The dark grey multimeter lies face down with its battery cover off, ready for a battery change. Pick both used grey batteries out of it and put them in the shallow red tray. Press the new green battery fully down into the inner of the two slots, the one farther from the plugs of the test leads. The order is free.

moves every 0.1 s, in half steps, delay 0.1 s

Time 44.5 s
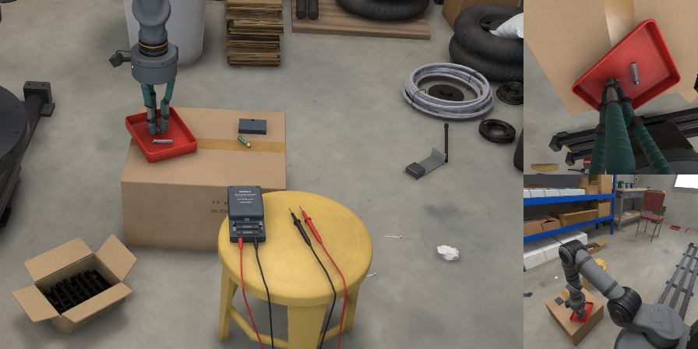C538 R449753616499600500550500413017e441620615

hold
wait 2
R500500500500500500513
hold
hold
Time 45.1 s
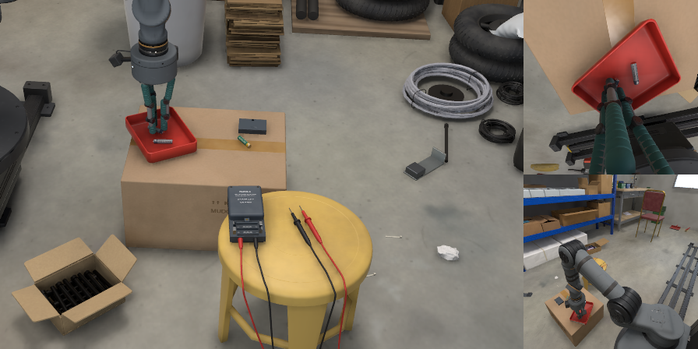C538 R449753616499600500550500413017e441620615

hold
hold
hold
R499478497
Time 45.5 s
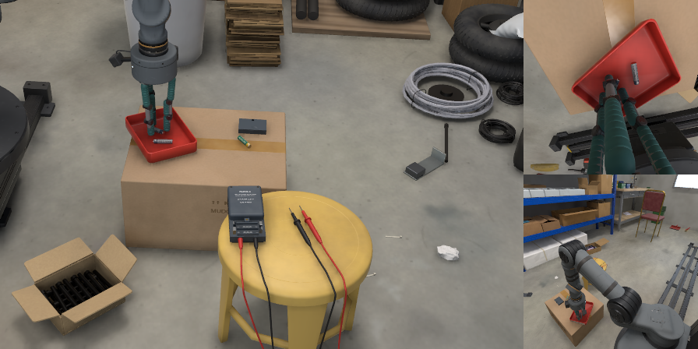C538 R449753616499600500550500413030e441620615

R503456497500502500520
R524440495500506500500
R551442493500512500500
R577456491500518500500
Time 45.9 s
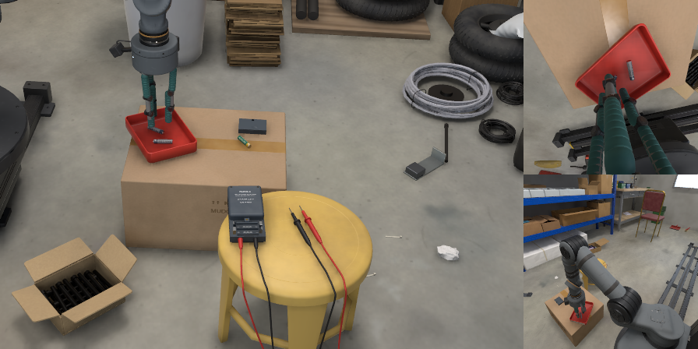C538 R451745615500600500548500412036e437613614

R598476489500520500500
R607490488500520500500
R607496488500518500500
R607502488499518497500
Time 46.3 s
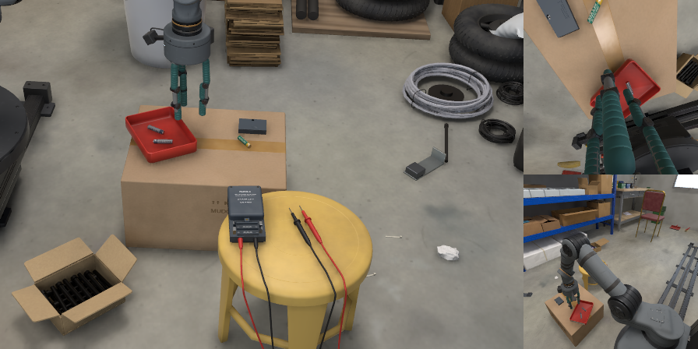C538 R471738613499600500535500407050e439615611

R607508488499520497500
R600518490502520496500
R588526491502520496500
R560534492502516496500
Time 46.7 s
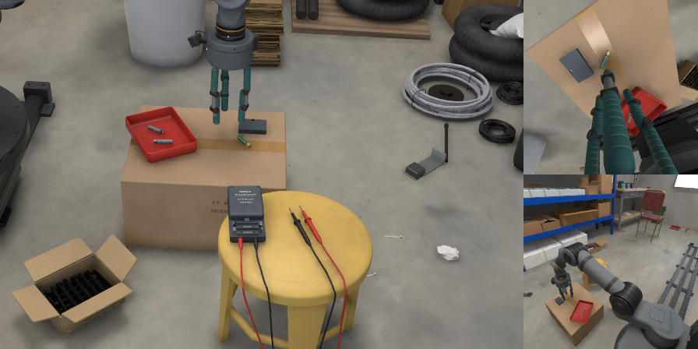C538 R495741610499600499520500402050e449635607

R531538498500512496500
R513526499
hold
R504500500501500498500
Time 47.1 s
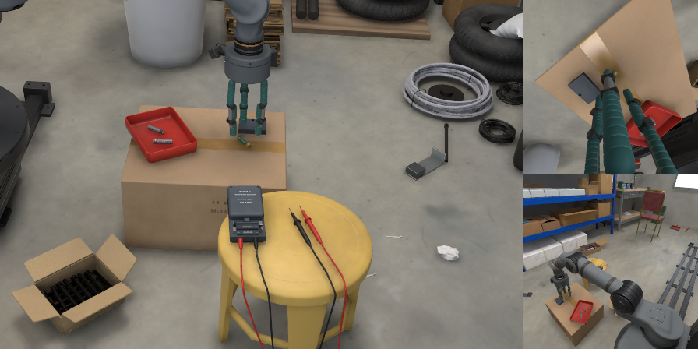C538 R501747610499600499512499401050e451643607

hold
R500500500
hold
hold
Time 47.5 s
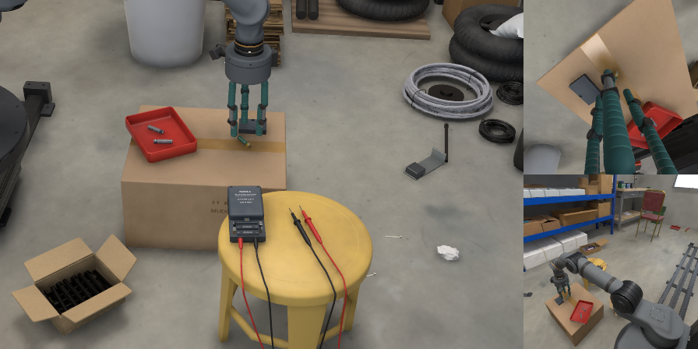C538 R501747610500600500512500401050e451643607

R503508499500502500484
R503516497
R502520494502502501500
R502520494
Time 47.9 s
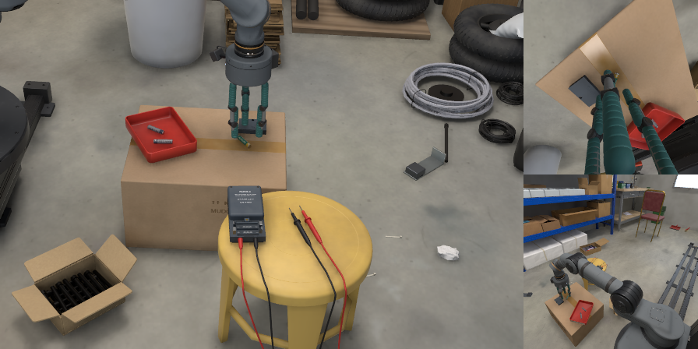C538 R502749609500600499512500401045e451645607

R504522495
R503524499
R500518500
R500512500
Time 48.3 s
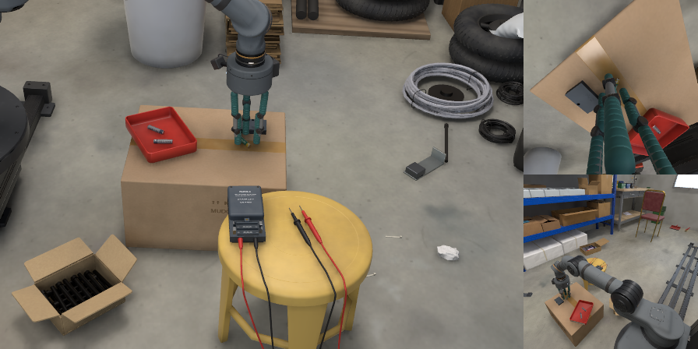C538 R502754608500600500511500401034e451650605

hold
R500502500
R500500500500500500475
hold
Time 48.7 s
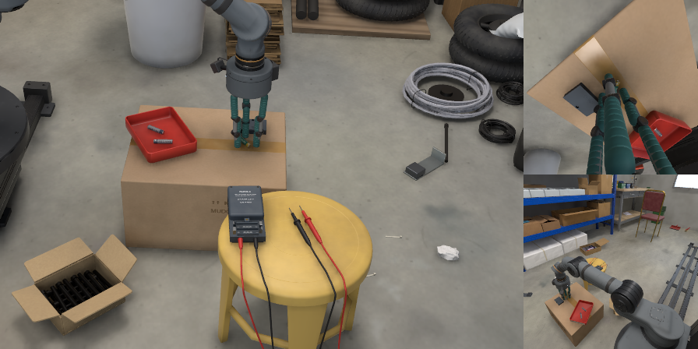C538 R502755608500600500511500401034e451651605

hold
hold
hold
hold
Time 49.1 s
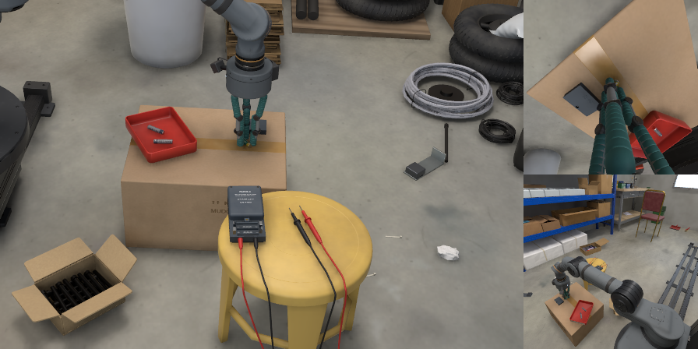C538 R502755608500600500511500401018e451651605

hold
hold
R500478500500498500500
R500454500500494500500
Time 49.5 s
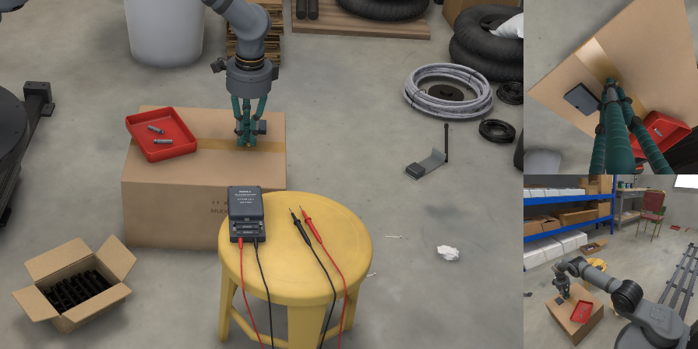C538 R502755608500600500511500401017e451651605

R500430500500482500500
R500418500499470502500
R500406500499464502500
R499406497499464502500
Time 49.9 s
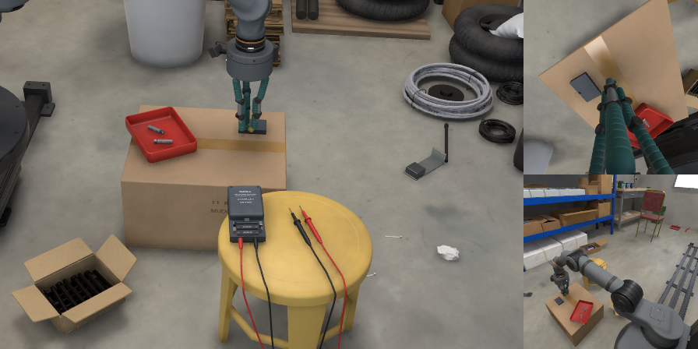C538 R502741608501600500524500403017e450639605

R503416493499464502500
R503434493499466502500
R502462494499478502500
hold
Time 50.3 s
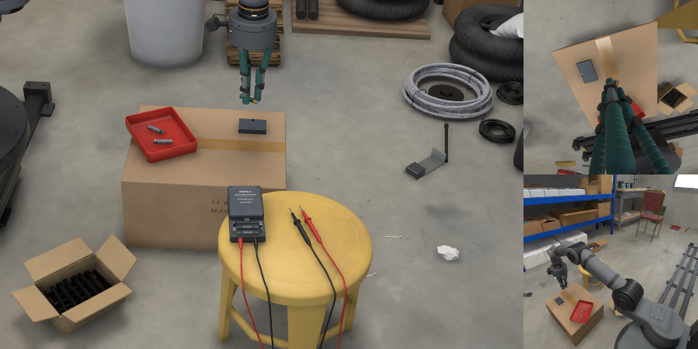C538 R503724607500600500549500413017e448628604

hold
hold
hold
B501495500
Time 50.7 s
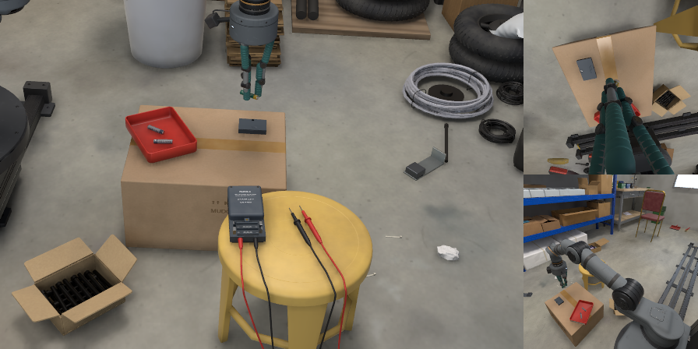C538 R503722607500600500552500414017e448628603

B501485500
B500474500
B500464499
B501456499
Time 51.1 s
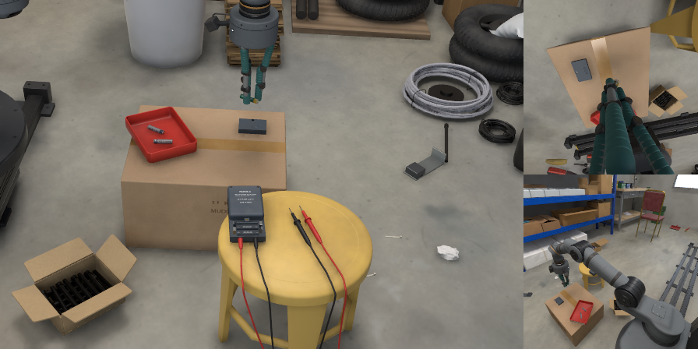C538 R503722601500600500551500414017e448628598

B501448499
B501442500
B502437500
B502434499
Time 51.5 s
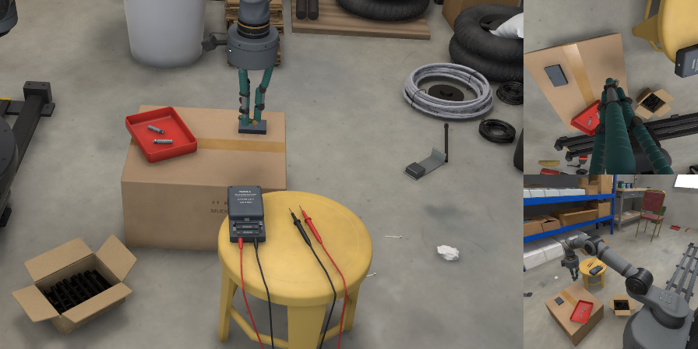C538 R503722579500600500551500414017e447628576

B501433499
B501433499
B502435499
B502439499
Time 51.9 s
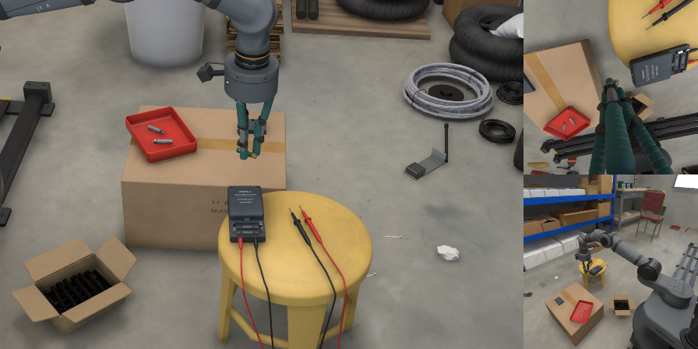C538 R503722550500600500551500414017e447628546

B501444499
B501451500
B501459500
B501468500
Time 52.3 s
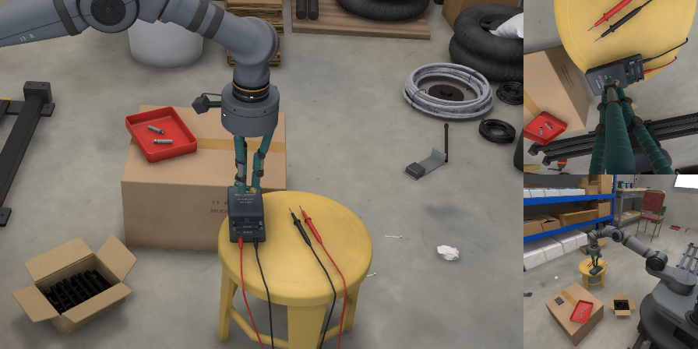C538 R502722522500600500551500414017e447628517

B501478499
B500488499
hold
hold
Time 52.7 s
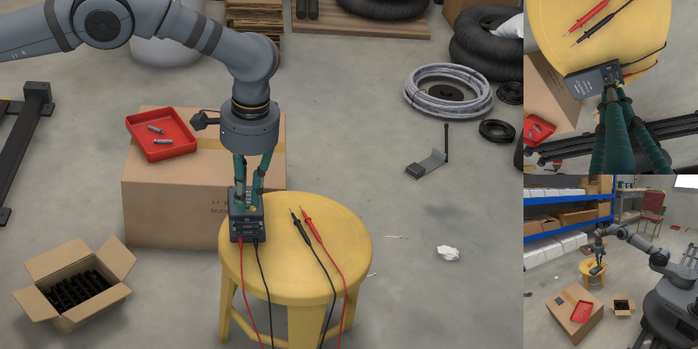C538 R502722514500600500551500414017e447628510

hold
hold
hold
R502504494511474500500
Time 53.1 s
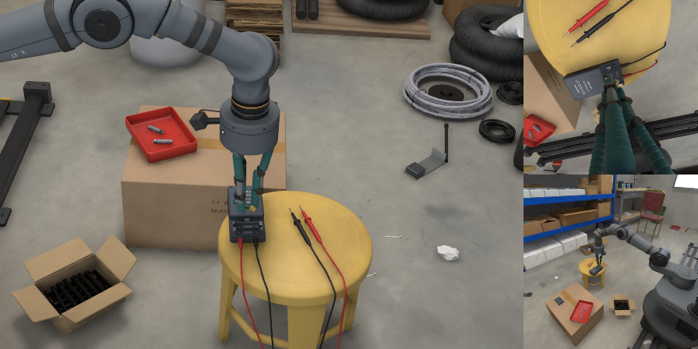C538 R502722514500600500551500414017e447628511

R504508491520450498500
R504516491526440496500
R503520499525442493500
R502524501520452493500
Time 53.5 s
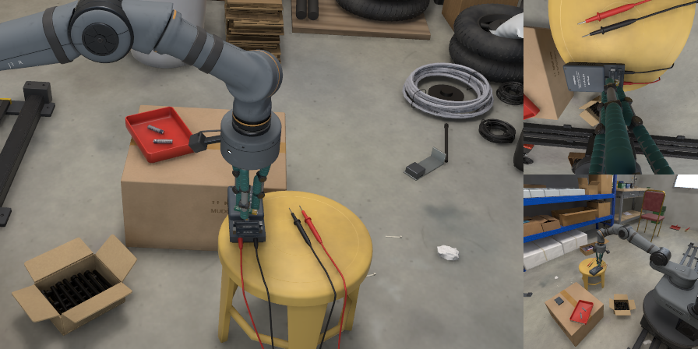C538 R503724513499599514577509437017e448630504

R500522500518464494500
R500514500510480496500
hold
hold
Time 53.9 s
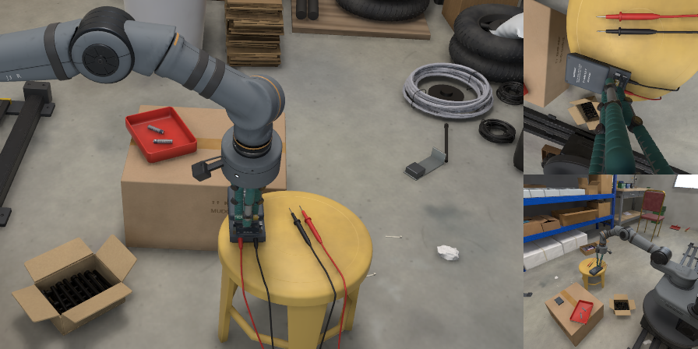C538 R503728513499597524590512457017e449635497

hold
R498506499499498502500
R498510499
R499512502
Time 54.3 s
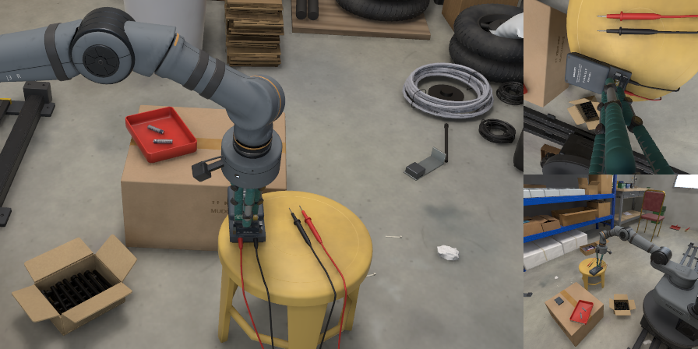C538 R503729513498597524590512458017e449635497

R502508501
R500508500
R500508500
hold
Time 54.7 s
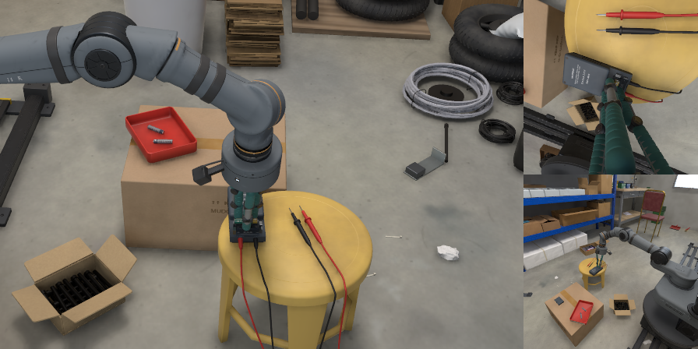C538 R503731513498597524590512458017e450637497

hold
R500500500
R500496500
R498494499
hold
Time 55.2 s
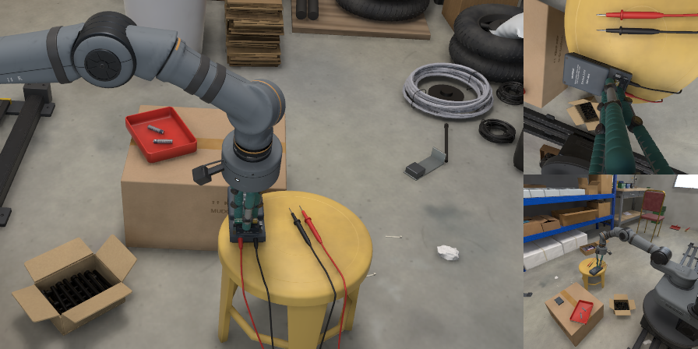C538 R503730513498597524590512458017e450637497

R498502499
R500504500
R500506500
R500506500
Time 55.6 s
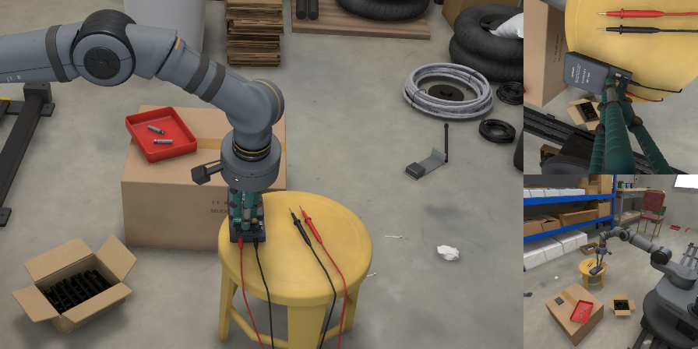C538 R502730513498597524590512458017e449636497

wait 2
R500502500
R500500500
R502498501
R504500502
R502502501
R500506500
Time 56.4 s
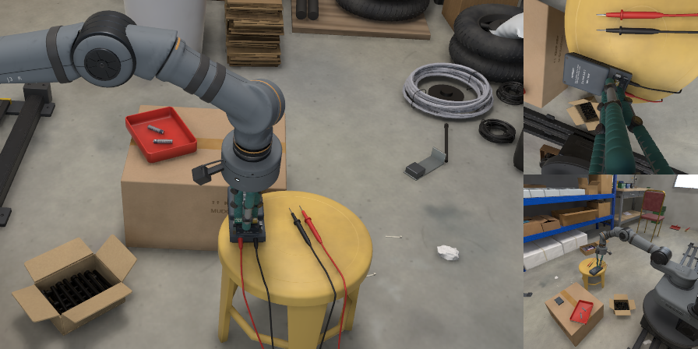C538 R503730513498597524590512458017e450637497

hold
hold
hold
R500502500500500500510
R500502500500500500509
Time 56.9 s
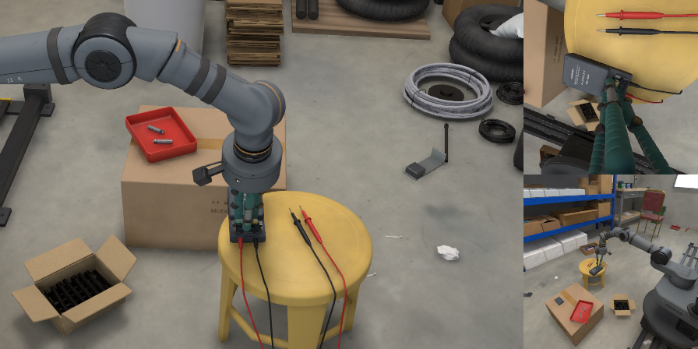C538 R503731513498597524590512458017e450637497

hold
hold
hold
hold
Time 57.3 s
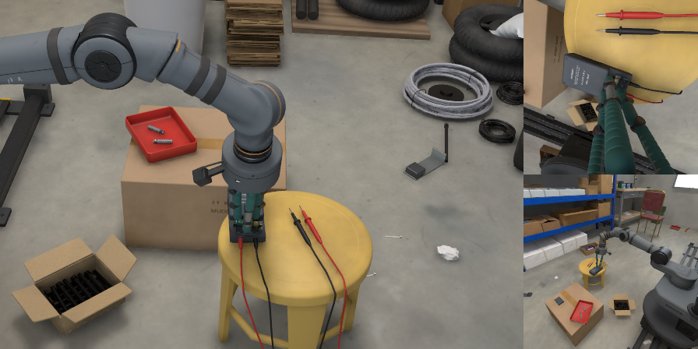C538 R503731513498597524590512458025e450637497

R501494498
R500484496
R500482494492500499481
R500492496479500498500
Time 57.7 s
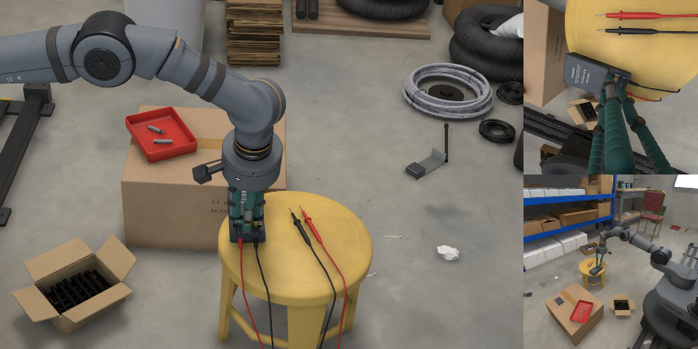C538 R503729512498597523590512458026e449636497

R503502499470500498500
R503504497468500499500
R502502496475500498500
hold
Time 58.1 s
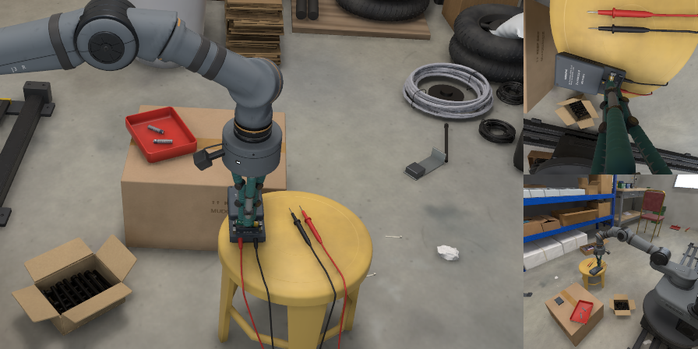C538 R503729511499600503590502457004e449634505

R500500500496500500500
hold
hold
hold
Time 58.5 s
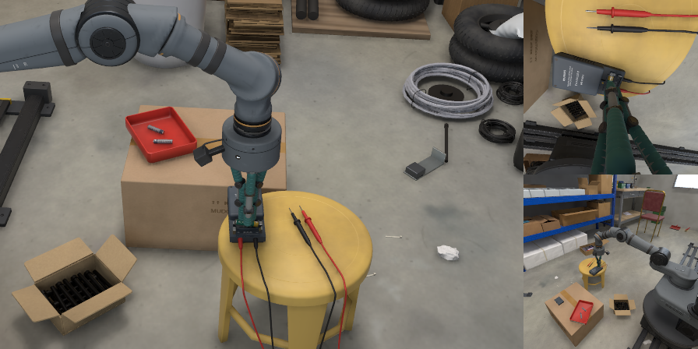C538 R503729511499600500590500457004e449634508

R501502498
R501506498
R500510500
R500512500
R500514500
